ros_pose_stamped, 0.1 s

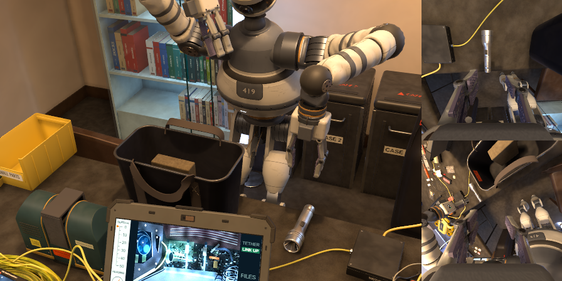R 343 8 426, 13 36 -92, -51 -77 -38, 56. L 446 279 199, -1 -4 -100, -3 -100 4, 56. Camera 1383 476 900, -75 -36 -55, -40 91 -5
right_pose: {position: {x: 0.3434, y: 0.0076, z: 0.4260}, orientation: {x: -0.941, y: 0.275, z: -0.013, w: 0.196}}
right_gripper: {position: 0.0562}
left_pose: {position: {x: 0.4464, y: 0.2791, z: 0.1987}, orientation: {x: 1.000, y: -0.017, z: -0.004, w: 0.021}}
left_gripper: {position: 0.0562}

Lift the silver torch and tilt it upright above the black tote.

right_pose: {position: {x: 0.3574, y: 0.0173, z: 0.4250}, orientation: {x: -0.913, y: 0.331, z: -0.020, w: 0.239}}
left_pose: {position: {x: 0.4637, y: 0.2862, z: 0.1457}, orientation: {x: 1.000, y: -0.019, z: 0.002, w: 0.022}}
